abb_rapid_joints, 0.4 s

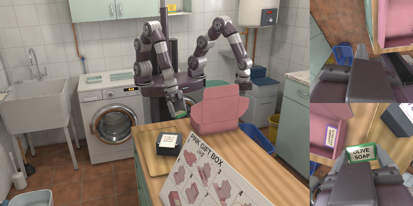R joints -18 8 32 115 37 5 -46, 410 -60 132, 31 16 -94, 47 -88 1, 80. L joints 26 27 7 114 -1 32 -46, 385 347 138, -1 0 -100, -35 -94 0, 0. Torso joints 756. Base. Camera 1631 -451 746, -90 19 -39, 23 97 -6
T_ROB_R: MoveAbsJ [-18.5,8.2,32.3,115.3,37.2,4.7,-45.9], vmax, fine, tool0;
T_ROB_R: g_MoveTo 79.7;
T_ROB_L: MoveAbsJ [25.8,27.1,6.8,114.3,-0.6,32.1,-45.6], vmax, fine, tool0;
T_ROB_L: g_MoveTo 0.0;
Set_torso [756.4];
Set_base [0.0,0.0,0.0];

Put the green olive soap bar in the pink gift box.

T_ROB_R: MoveAbsJ [-34.0,15.6,31.1,102.3,28.9,14.8,-50.0], vmax, fine, tool0;
T_ROB_R: g_MoveTo 76.9;
T_ROB_L: MoveAbsJ [25.8,27.7,5.9,114.8,-0.5,32.0,-45.6], vmax, fine, tool0;
T_ROB_L: g_MoveTo 0.3;
